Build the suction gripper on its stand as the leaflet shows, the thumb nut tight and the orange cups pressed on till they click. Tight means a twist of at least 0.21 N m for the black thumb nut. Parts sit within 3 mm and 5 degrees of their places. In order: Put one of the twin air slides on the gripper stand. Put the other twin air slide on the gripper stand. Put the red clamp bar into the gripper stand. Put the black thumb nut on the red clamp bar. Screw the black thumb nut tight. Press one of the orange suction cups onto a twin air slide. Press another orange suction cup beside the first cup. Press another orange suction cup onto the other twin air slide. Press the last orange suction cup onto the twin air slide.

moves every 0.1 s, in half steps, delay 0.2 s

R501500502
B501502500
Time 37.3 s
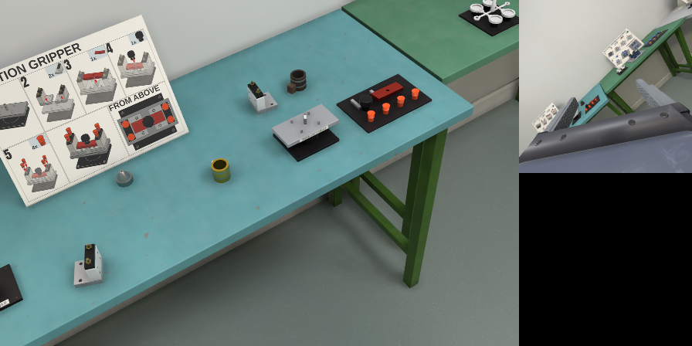C547 R701684435467508594587542527110e660627351

B504505500
B508511500
R498500501 B512517500
B516522500
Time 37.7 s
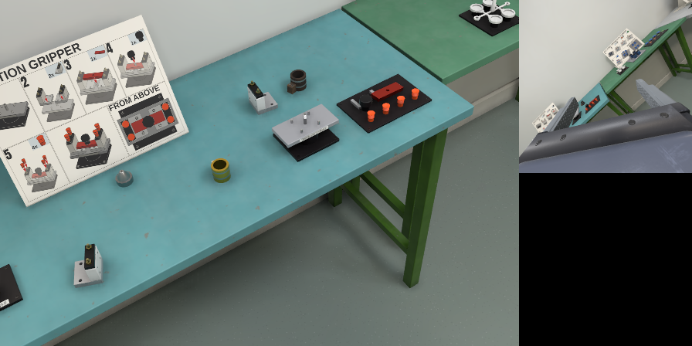C547 R700683435467508594587542527110e659627351

B520527500
B524532500
B527537500
B529540500
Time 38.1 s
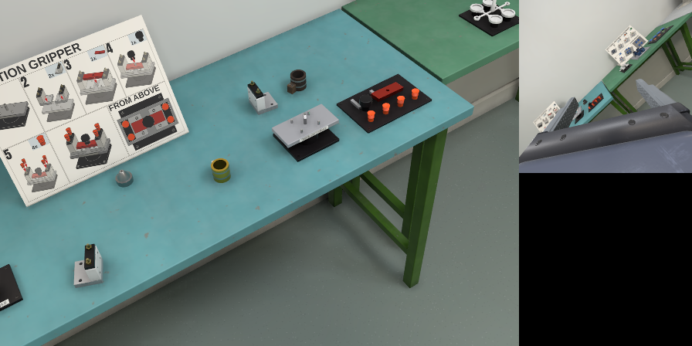C547 R684683434467508594587542527110e643627350

B532544500
B534548500
B537551500
B539554500
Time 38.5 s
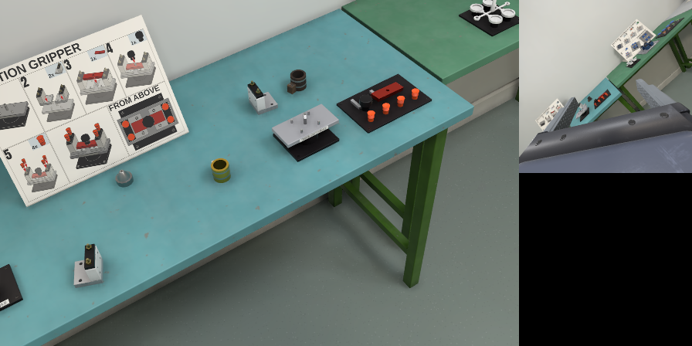C547 R660684432467508594587542527110e619627348

B540555500
B541557500
B542557500
B543558499
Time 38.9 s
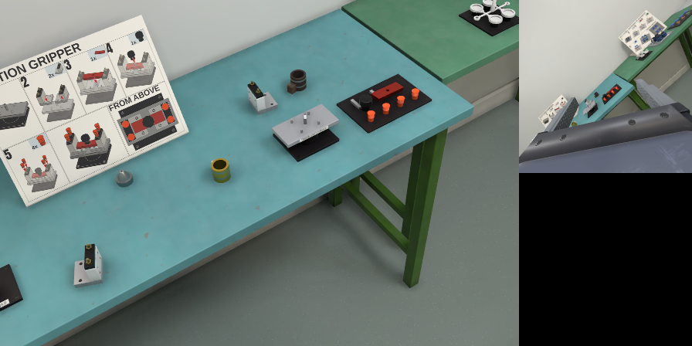C547 R634683431467508594587542527110e597627346

B542558499
B541557500
B540555500
B539553500
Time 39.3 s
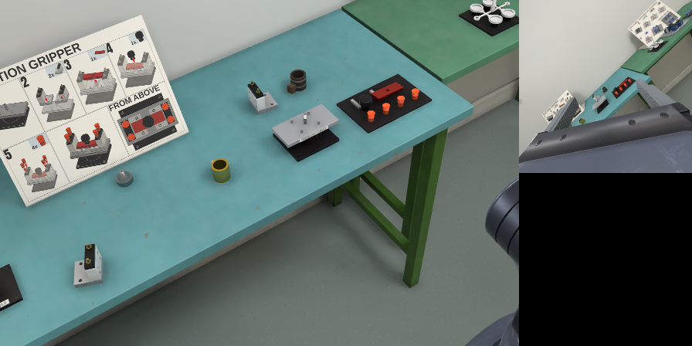C547 R602684429467508594587542527110e565627344

B538552500
B536549500
B533546500
B530542500
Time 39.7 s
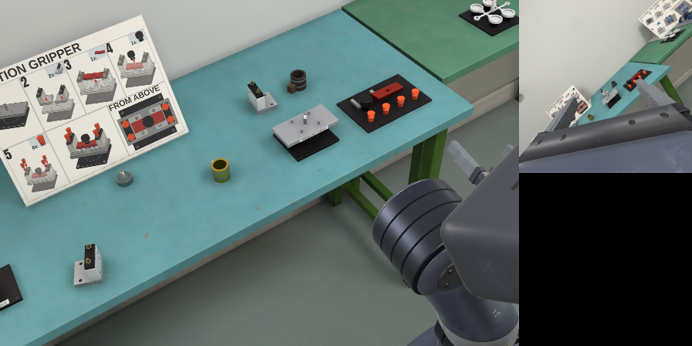C547 R573683427467508594587542527110e536627342

B528538500
B524533500
B521529500
B517524500
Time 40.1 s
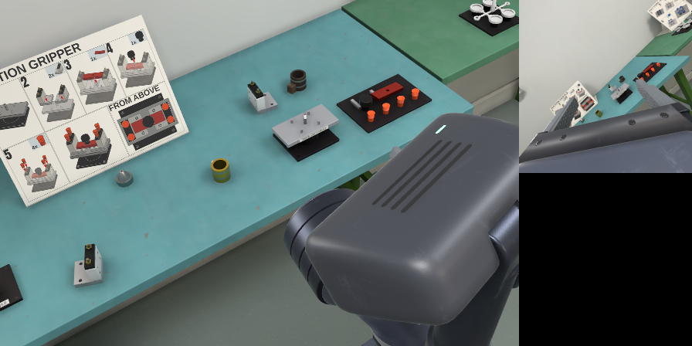C547 R549684425467508594587542527110e508627341

B514519500
B510514500
B506508500
hold
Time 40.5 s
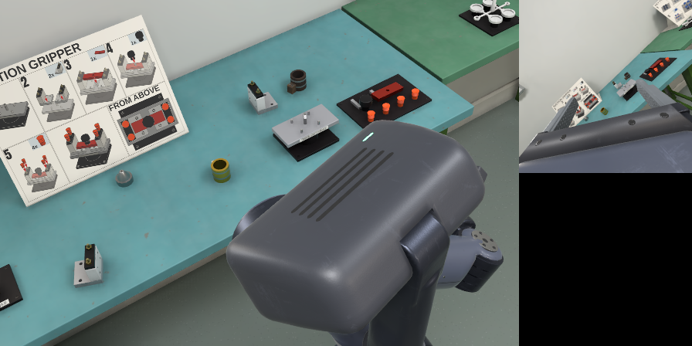C547 R539683424467508594587542527110e499627340

hold
hold
hold
R491502500500496491460
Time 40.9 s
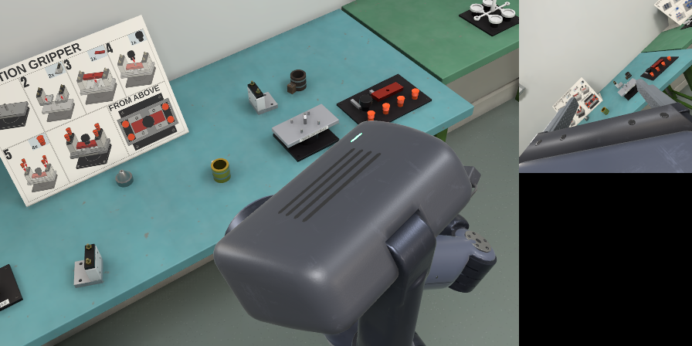C547 R538683424467508594587542527110e497627340

R482506501497490483460
R475510500498486476460
R471512498499482473460
R469512497498478471460
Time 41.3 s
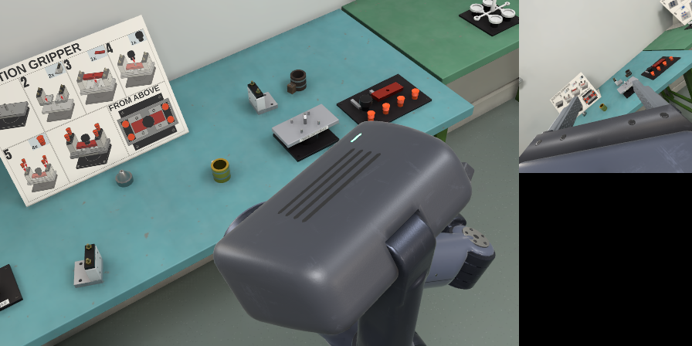C547 R535684424464512592589534531093e496628339

R467512498500478470466
R469510497500478470500
R469510497501476472500
R470512499502474474500
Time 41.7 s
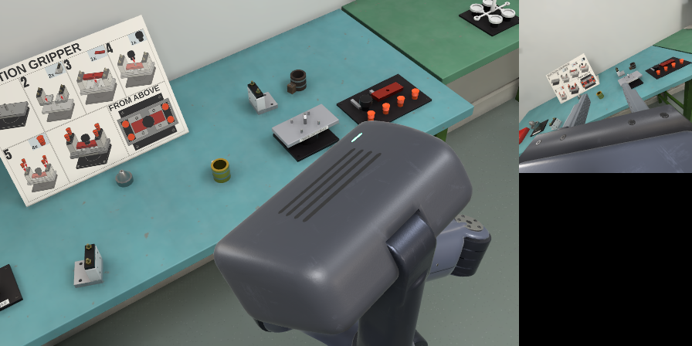C547 R528687423453521586588514545057e496629335

R471512498500474475500
R470510496501474477500
R470510496503474476500
R473510497503472476500
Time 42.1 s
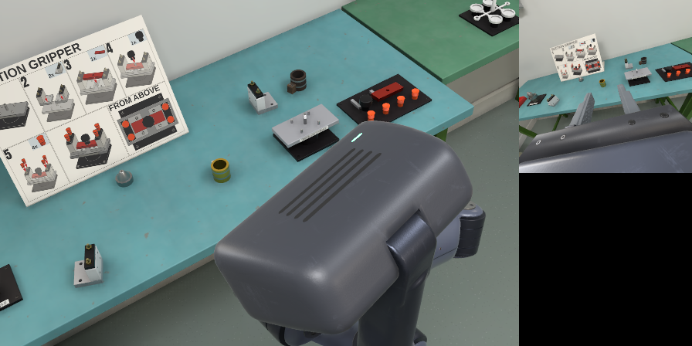C547 R520690422441532574577495564046e501628330

R472510495503472477500
R473510497504472479500
R473510497504472479500
R480508497505478484500
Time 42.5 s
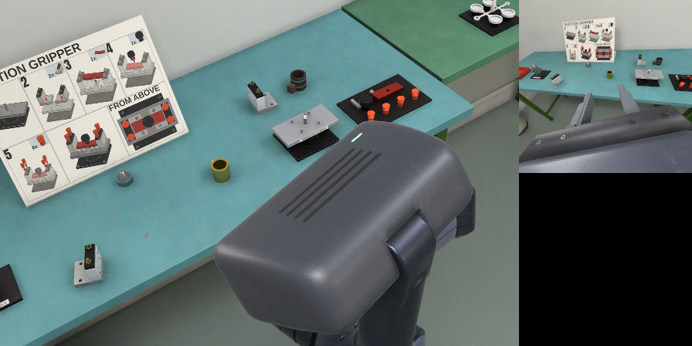C547 R515692421434541563562482576046e504628328

R490504499502488492500
hold
hold
hold
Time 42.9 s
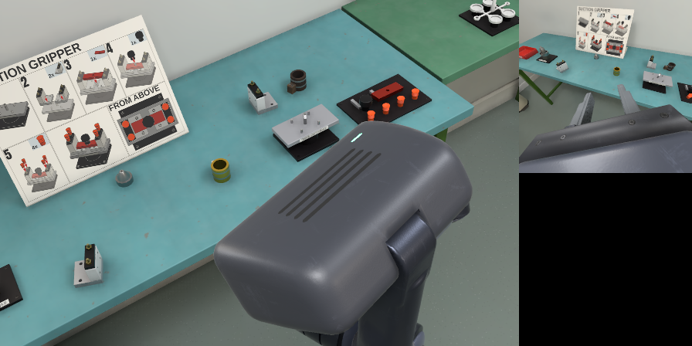C547 R511693421430546555549475583046e509627328

R510510515492500507500
R515520531485500510500
R493520557488502511500
R463516573490504510500
R442514576491504509500
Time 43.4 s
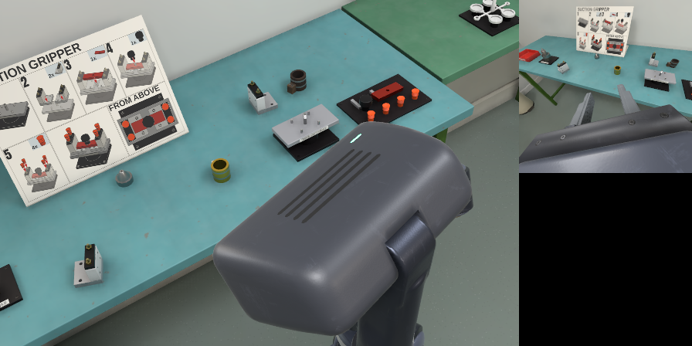C547 R513695424428546552550481585046e514624334

R429512569495504507500
R421512560494506506500
R417514553491508505500
R412518547491510505500
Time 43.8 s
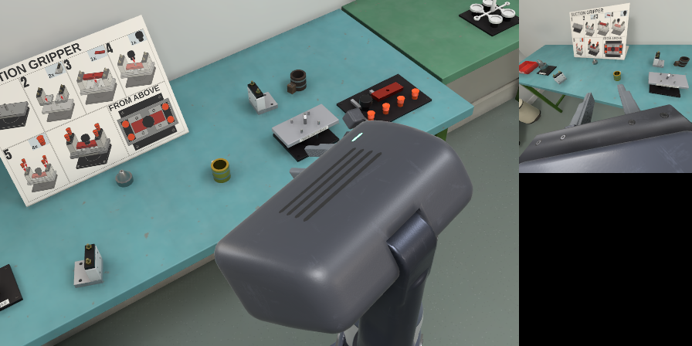C547 R501699440427545551553490584046e526621346

R410520541490510503500
R409522530488508502500
R405524523488510502500
R405528514489512501500
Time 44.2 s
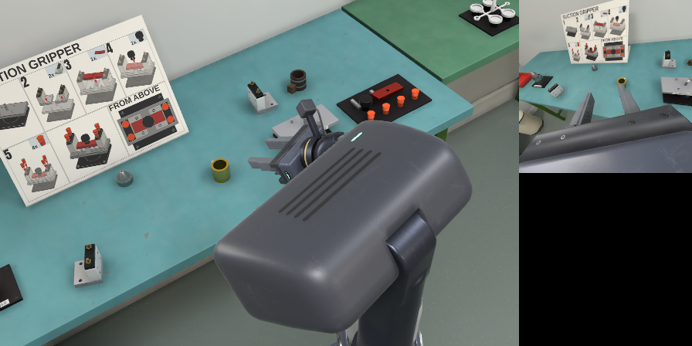C547 R479704451429547552559499581046e528620359

R405530507487512498500
R407534497485510497500
R408536487485510494500
R409538480485512494500
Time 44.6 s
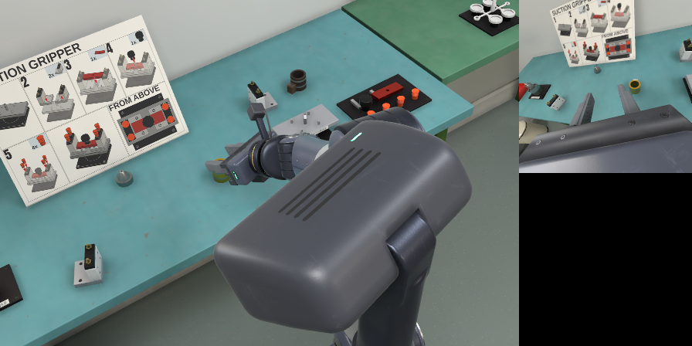C547 R461710454433552553564505576046e524621366

R412536473487514493500
R415532470489516492500
R413528466492518493500
R412522464495518496500
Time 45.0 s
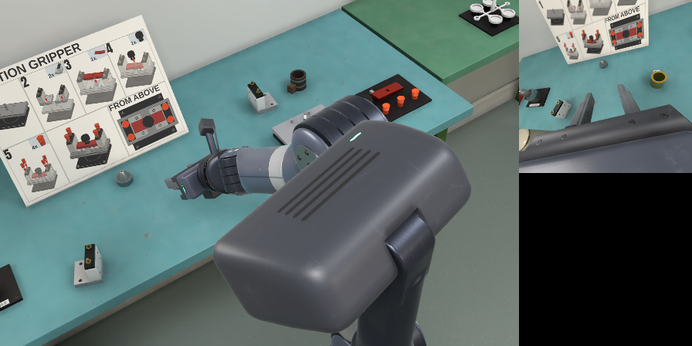C547 R441718450441561553572509569046e514623372

R412514462501520497500
R417510457502524499500
R423510451502526499500
R429510446500528496500
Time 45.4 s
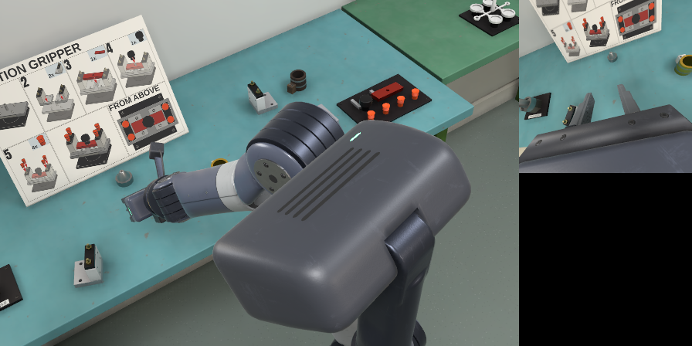C547 R422723442452565559582507557046e501627374

R436512439496532493500
R449510437495532491500
R462508441493530492500
R476508456493524492500
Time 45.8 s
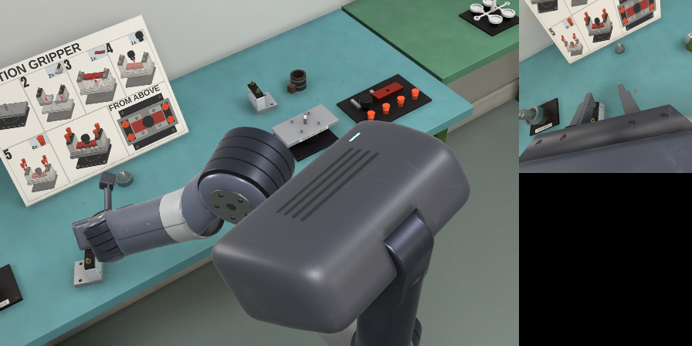C547 R406726430469566568592504538046e485632370

R486508471494518494500
R495510487496510497500
R499512498
R501508502
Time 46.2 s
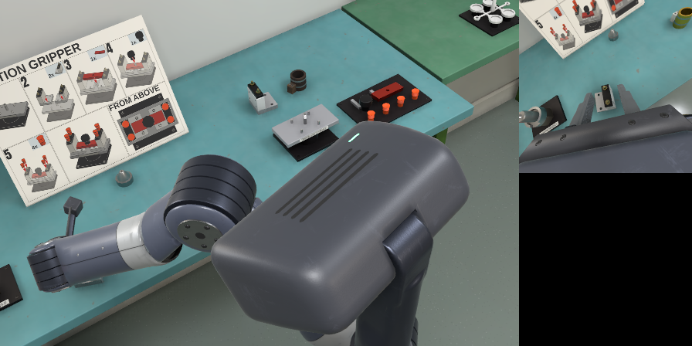C547 R399728420486571570598500519046e475638366

hold
hold
hold
hold
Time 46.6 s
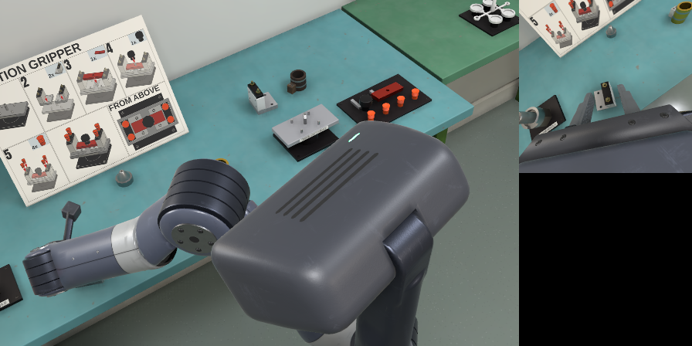C547 R399730419488571569598500518046e474639366

R504498500
R504496500
hold
R503498501
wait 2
R500514509
R497534515
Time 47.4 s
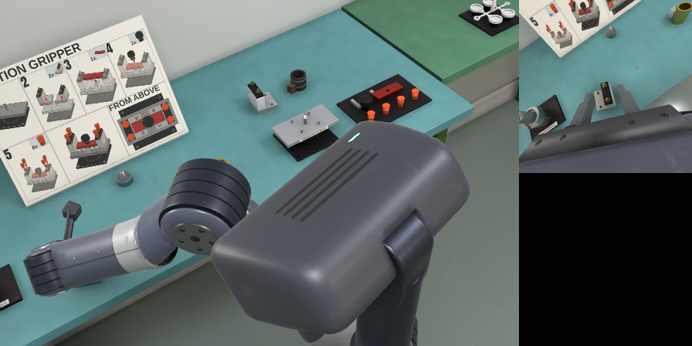C547 R399730419487571569598500518046e474639366

R495552524502502499500
R495558528
R495554524
R496546518500500500500
